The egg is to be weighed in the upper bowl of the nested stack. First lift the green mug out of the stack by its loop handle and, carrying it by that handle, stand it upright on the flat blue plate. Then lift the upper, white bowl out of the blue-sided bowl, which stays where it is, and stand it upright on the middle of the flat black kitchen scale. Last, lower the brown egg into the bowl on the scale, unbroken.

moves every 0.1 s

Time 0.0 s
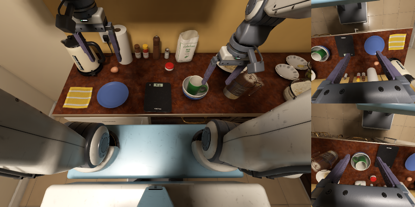C562 R557593320500600500400500499080e544497256 L457574330500600500400500500080e453497258

hold
R502504504500496500500 L496504503500502500500
R505512510500490500500 L490511509500504500500
R508519517500484500500 L482521516500507500500
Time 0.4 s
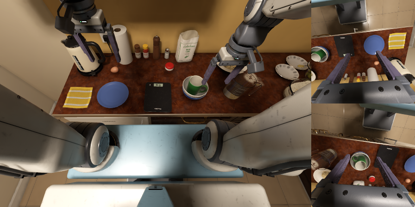C562 R558595322500600500400500493080e544497258 L455576332500600500400500503080e453497259

R510524521500480500500 L475529523500509500500
R512526523500478500500 L471534526500511500500
R512527524500477499489 L469536528500512500500
R512527524500477499500 L468536528500512500500
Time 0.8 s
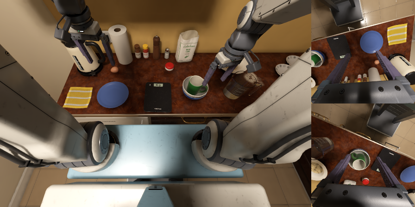C562 R562604330500600499406500467069e547497271 L445587341500600499401500516080e452497271

R512526524500477499480 L468536528501512500500
R512526524500477500500 L468536528501512501500
R512527524500477500500 L468536528501512501500
R512528523500477500500 L468535528501513501500
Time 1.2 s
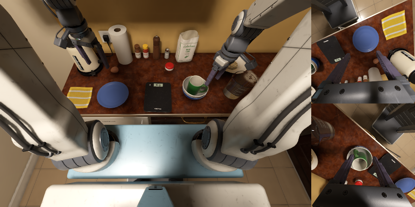C562 R566614339500600499419500442058e551500285 L434600350500600500405500531080e448500286

R511528522500477499500 L468536528500512500500
R510529520500477499500 L469536528500512500500
R509531518500477499500 L469536528500512500500
R508530515500478500500 L469536528501512501500
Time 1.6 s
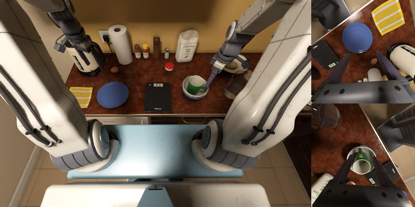C562 R569624346501600499438500422058e555505298 L423613360501600499410501545080e441507301

R506528510500481500500 L469535528501512501500
R504521506500486500500 L472532525501511501500
L477526520500509500500
L485517513500506500500
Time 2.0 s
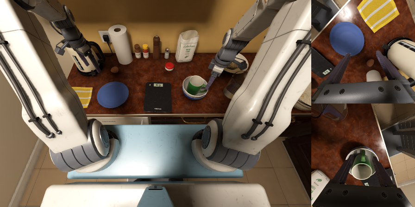C562 R571631348501600499451500413058e557509305 L414623369500600499417500555080e435516312

hold
hold
hold
R499501500500500500490
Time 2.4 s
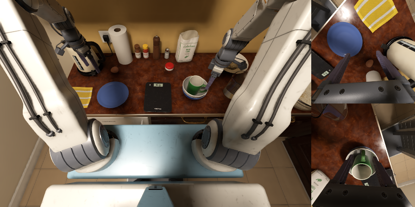C562 R571631348502600499451500413053e557510305 L413625370500600500418500557080e433518314

R500508500
R500515500500500500488
R500522500 L500500500
R500524500
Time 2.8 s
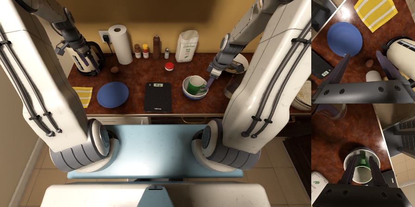C562 R570636348501600499451500413036e558512308 L413625370500600500418500557080e433518314

R500523500501501500500
R500518500
R500511499
hold
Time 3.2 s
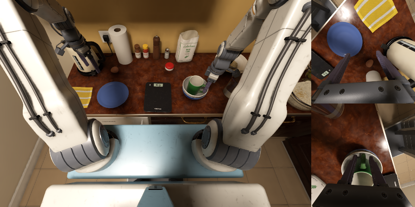C562 R570642348501600500450500413036e559515312 L413625370500600500418500557080e433518314

hold
R500500500500500500464
hold
hold
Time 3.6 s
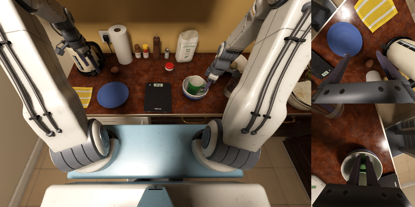C562 R570642348501600500450500413014e559515312 L413625370500600500418500557080e433518314

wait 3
R500489500
R500476500
R497459501
R492450500
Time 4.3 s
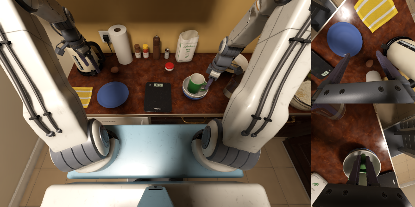C562 R570636348502600499450500413014e558512308 L413625370500600500418500557080e433518314

R480454500
R467465499
R451482498
R440495498500500501500
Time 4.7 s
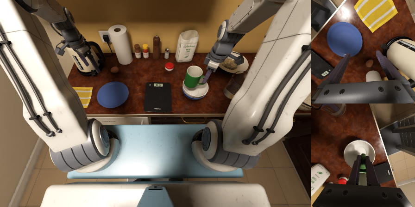C562 R560623348502600500450501413014e551505299 L413625370500600500418500557080e433518314

R434503497
R432506498
R432507498501500502500
R431507498
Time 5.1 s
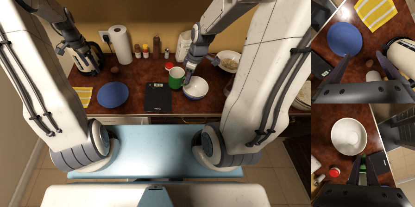C562 R537625347502600499450501413014e541505299 L413625370500600500418500557080e433518314

R431507498
R431507498
R431507498500500502500
R431507498
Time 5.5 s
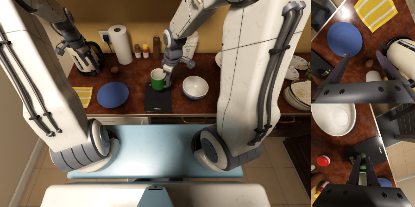C562 R514627346502600500450501413014e530508301 L413625370500600500418500557080e433518314

R431507498501500502500
R431507498501500502500
R431507498
R431507498
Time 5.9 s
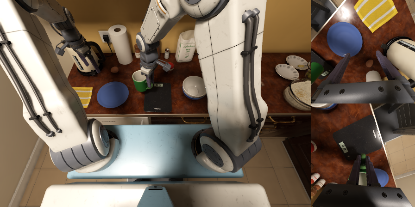C562 R490630345501600500450501413014e518513303 L413625370500600500418500557080e433518314

R431507498
R431507498501500502500
R432509498
R433513498
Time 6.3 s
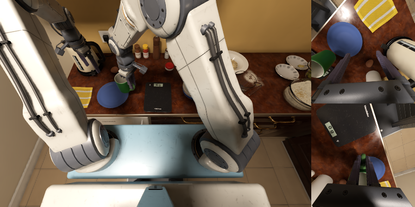C562 R466633345500600501450501413014e505521304 L413625370500600500418500557080e433518314

R439521498
R448528498
R465530499501500502500
R480527500
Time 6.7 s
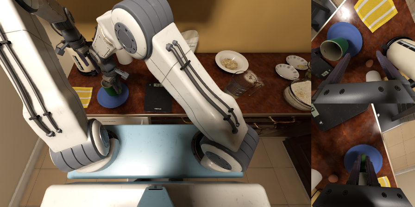C562 R447642344500600501450501413014e493533306 L413625370500600500418500557080e434518314

R492517500
R497508500
hold
hold
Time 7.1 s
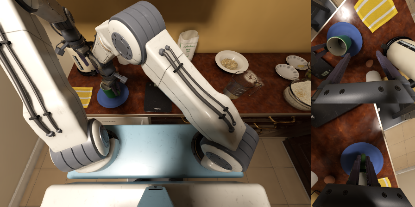C562 R445646344499600501450500413014e490537307 L413625370500600500418500557080e433518314

hold
R501505500
R501511500
R500514500
R500512500500500500526
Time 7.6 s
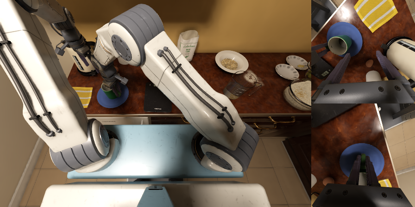C562 R445650344499600501450500413014e490538308 L413625370500600500418500557080e433518314

hold
R500503500
hold
hold
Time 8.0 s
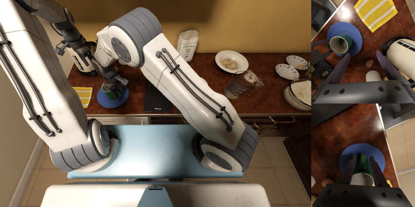C562 R445651344499600501450500413040e489540308 L413625370500600500418500557080e433518314

hold
R501488500500501500500
R502476499500502501500
R509465500499505502500
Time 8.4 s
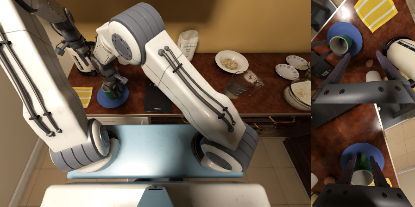C562 R446646344498600501449500414040e490537307 L413625370500600500418500557080e433518314

R518462500499508502500
R534469502498510503500
R549480503498512503500
R561490504497513503500
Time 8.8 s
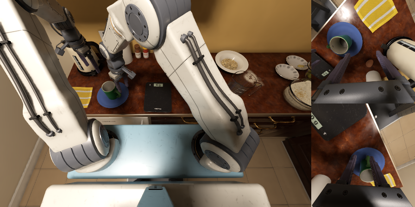C562 R458637345494600500439496421040e499526306 L413625370500600500418500557080e433518314

R566495505497514503500
R568497505498514504500
R569498505498514504500
R569498505498514503500
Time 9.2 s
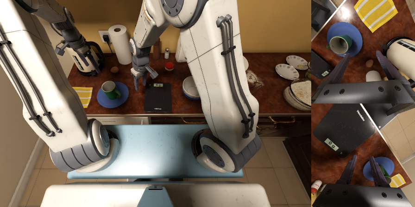C562 R482636347489599498427491433040e514518307 L413625370500600500418500557080e433518314

R568498505497514503500
R568498505497514503500
R568498505498514503504
R569498505498514503500
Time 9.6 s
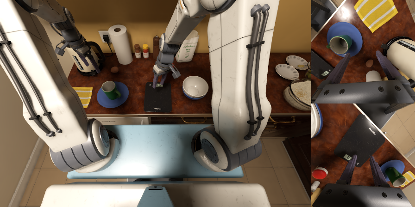C562 R505635348484599498417485447040e528513309 L413625370500600500418500557080e433518314

R569498505498514503508
R569498505497514504500
R568498505498514504500
R568498505498514503500
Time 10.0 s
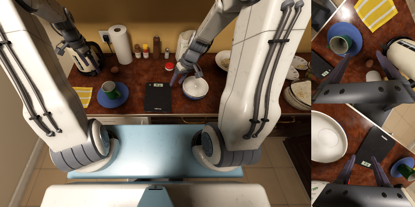C562 R529634350479598498410479462048e542512310 L413625370500600500418500557080e433518314

R568498505498514503500
R568498506497514503500
R568498506497514503500
R569498506497514503500
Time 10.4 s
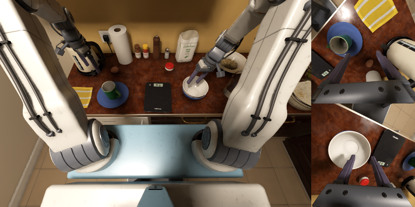C562 R553633352474597499406475479048e556513310 L413625370500600500418500557080e433518314

R568500505498514503500
R563504505498513503500
R555509505498512503500
R537515504498509502500
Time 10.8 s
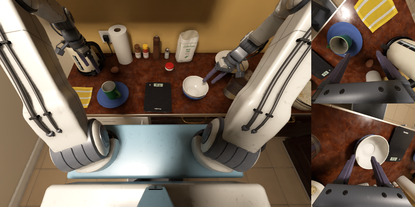C562 R574635354470595501405470494048e570517311 L413625370500600500418500557080e433518314

R521518502499507501500
R507514501
R502507501500502500500
hold
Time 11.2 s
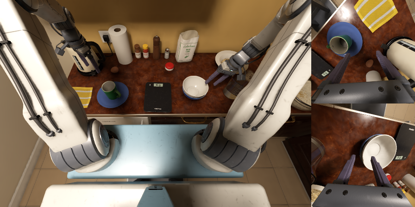C562 R577639355469595501405469499048e574521314 L413625370500600500418500557080e433518314

hold
hold
R497509500500500500483
R494518501499500500480
R492524501
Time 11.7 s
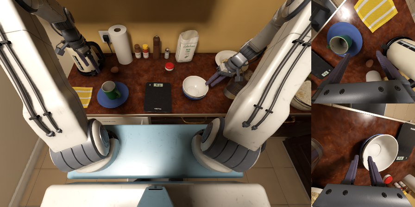C562 R576643355469595501405469499028e575523315 L413625370500600500418500557080e433518314

R492522501
R495514500
hold
hold
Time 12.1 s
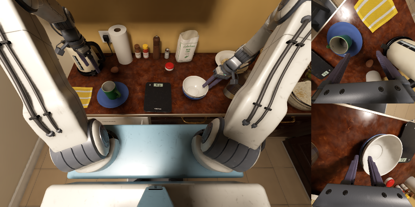C562 R575648355469595500405469499028e575526318 L413625370500600500418500557080e433518314

R500500500500500500472
hold
R500500500
hold
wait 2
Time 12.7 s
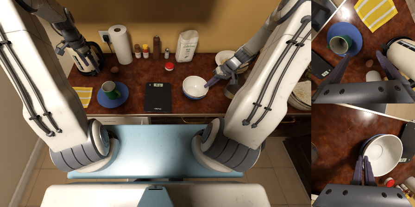C562 R575648355469595501405469499005e575526318 L413625370500600500418500557080e433518314

R500489500 L503505508501504500500
R499477500 L507511516502508500500
R495463499 L512519527503513501500
R489457498 L515524534503517501491
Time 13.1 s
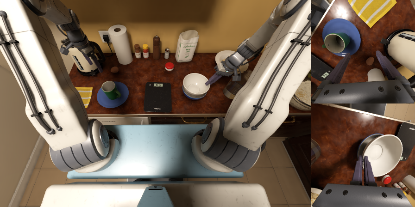C562 R574640355470595501405470499005e573522315 L415629376500600502424498565080e434521317

R476463495 L518527539504519501500
R462475493 L519529542504520501487
R448488490 L519530541505520501500
R440498489 L518531541505521501500
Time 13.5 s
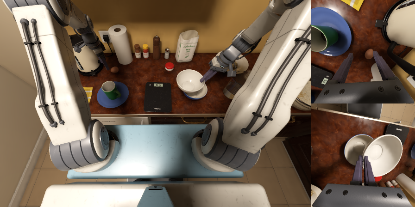C562 R560632352470595501405470499005e564514309 L422639390499600506442494581062e436531327

R436503488 L516533538505520501500
R435505488 L514535533504519501500
R435506488 L510532524504516501500
R435508487 L506526515503512501500
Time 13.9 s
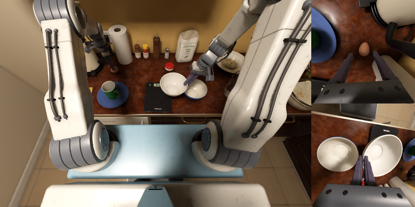C562 R538634348470596501404470499005e553511309 L426650401500599511461490592062e438544335

R440514488 L503515508502507501500
R448521490499499501500
R464525493
R479524496
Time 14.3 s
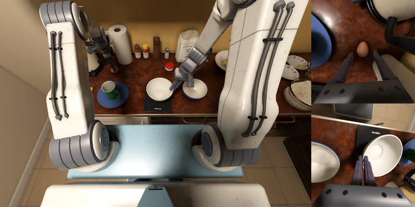C562 R521642345471596500404471499005e543514313 L427653402500599512465489593062e438547336

R491516499 L500500499
hold
hold
hold
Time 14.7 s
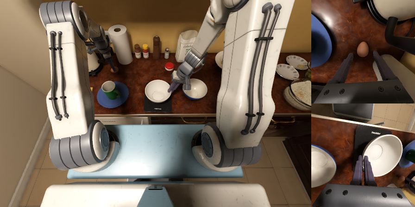C562 R520645345470595500405470499005e541517316 L427653402500599512465489593062e438547336

R500505500
R500511500
R500513500500501502500
R500510500500500501524
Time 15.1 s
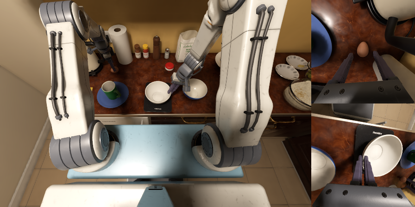C562 R520648345470595500405470499005e541519318 L427653402500599512465489593062e438547336

R500505500
R500502500
hold
hold
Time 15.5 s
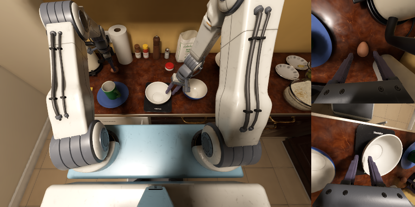C562 R520649345469595500405469499029e541520320 L427653402500599512465489593062e438547336

hold
R503491500 L500507501500501500497
R507480500500500500522 L500515501500502500500
R515466499 L500522502500502500497
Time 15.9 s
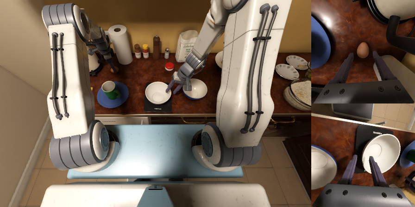C562 R521645345469595500405469499050e542518318 L427656402500599512466489593056e438548337

R522458498500500500534 L500524502500502500500
R531458497 L500522502500502500497
R536463496500500500509 L500518502
R534473495 L500511502501500500497
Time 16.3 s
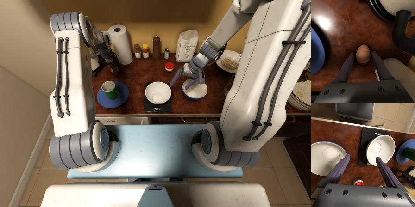C562 R532631344469595500405469499080e548509306 L427664403500599512468489594050e438554339

R527482496
R516491497 L500501500500500500497
hold
R502499500
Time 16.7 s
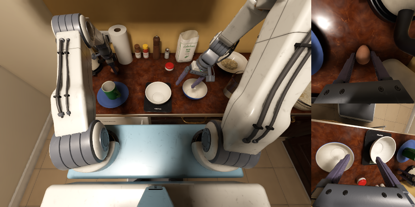C562 R537628343469595500405469499080e551507302 L427664403500599512468489594047e437555339

L500500500500500500497
hold
L500500500500500500497
R500500500
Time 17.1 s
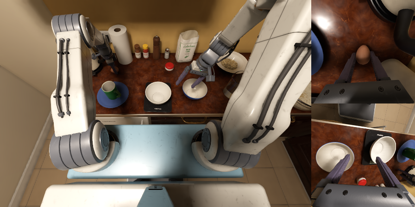C562 R537628343469595500405469499080e551507302 L427665403500599512468489594042e438555339

L500500500500500500497
hold
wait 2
L500487499
L500475499
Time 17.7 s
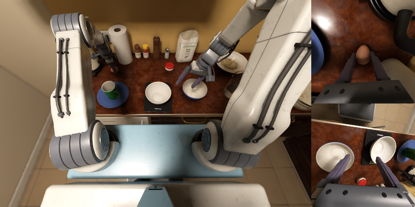C562 R537628343469595500405469499080e551507302 L427663403501599512468489594042e438555339

L500466499
L500468498
L500478499
hold
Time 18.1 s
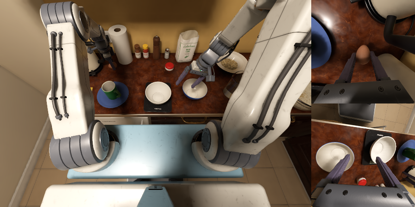C562 R537628343469595500405469499080e551507302 L427653403500599512468489594042e438547337

hold
hold
hold
L508495493
L518489486499500501500
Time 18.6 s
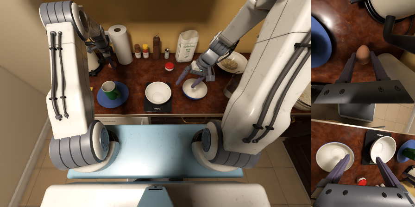C562 R537628343469595500405469499080e551507302 L428652402501599512468489594042e438546336

L531481476
L541477469498500501500
L548476463497500500500
L551477460497500500500
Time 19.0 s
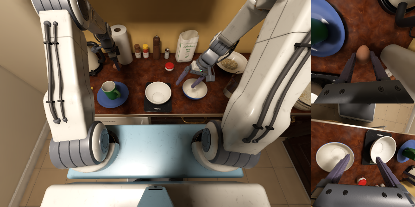C562 R537628343469595500405469499080e551507302 L440645393499599510468490594042e446534331

L553481459497500500500
L554485458497500501500
L555490458497500501500
L555494457497500501500
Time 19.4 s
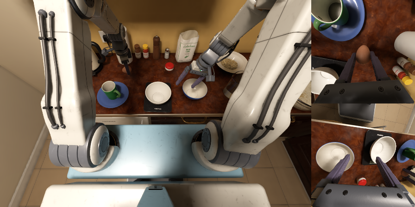C562 R537628343469595500405469499080e551507302 L459640378498600507468493594042e457523323

L555497457497500500500
L555498456497500500500
L555499457497500500500
L555500457497500500500
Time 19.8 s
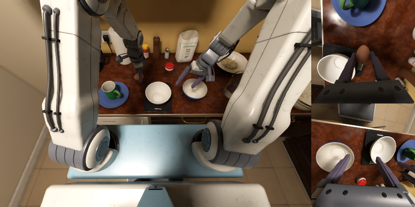C562 R537628343469595500405469499080e551507302 L478639363498600504468495595042e467518316

L554504457497500500500
L552510459497500500500
L545522464497500500500
L536533472497500500500
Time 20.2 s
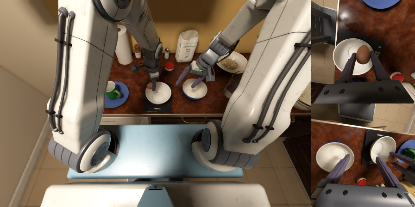C562 R537628343469595500405469499080e551507302 L496642349497600501468498595042e479518311

L522536482
L512531490498500500500
L504519496
L502509499
